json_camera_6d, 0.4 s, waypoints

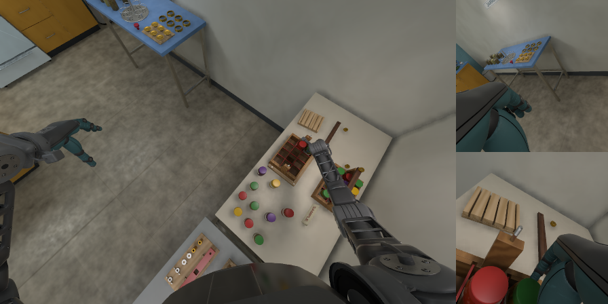R 524 -21 960, 0 33 94, 82 -54 19, 27, tips 14 17 124, 14 73 125, 6 45 63, -10 43 56. L -411 -21 466, 0 34 94, 18 93 -33, 96, tips 15 12 123, 21 -106 124, 4 -106 125, -13 -107 122. Base. Camera 1781, 0 -34 -94
{"right": {"position": [0.524, -0.021, 0.960], "rotation": [-0.568, -0.778, 0.268, 0.823, -0.535, 0.189], "gripper": 0.027, "thumb": [0.014, 0.017, 0.124], "index": [0.014, 0.073, 0.125], "middle": [0.006, 0.045, 0.063], "ring": [-0.010, 0.043, 0.056]}, "left": {"position": [-0.411, -0.021, 0.466], "rotation": [0.984, -0.166, 0.059, 0.176, 0.926, -0.334], "gripper": 0.096, "thumb": [0.015, 0.012, 0.123], "index": [0.021, -0.106, 0.124], "middle": [0.004, -0.106, 0.125], "ring": [-0.013, -0.107, 0.122]}, "base": [0.000, 0.000, 0.000]}

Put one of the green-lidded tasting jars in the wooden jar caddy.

{"right": {"position": [0.523, -0.019, 0.961], "rotation": [-0.568, -0.778, 0.270, 0.823, -0.535, 0.190], "gripper": 0.041, "thumb": [0.015, 0.009, 0.124], "index": [0.015, 0.084, 0.125], "middle": [0.006, 0.044, 0.069], "ring": [-0.010, 0.042, 0.061]}, "left": {"position": [-0.411, -0.021, 0.466], "rotation": [0.984, -0.166, 0.059, 0.176, 0.926, -0.334], "gripper": 0.096, "thumb": [0.015, 0.012, 0.123], "index": [0.021, -0.106, 0.124], "middle": [0.004, -0.106, 0.125], "ring": [-0.013, -0.107, 0.122]}, "base": [0.000, 0.000, 0.000]}
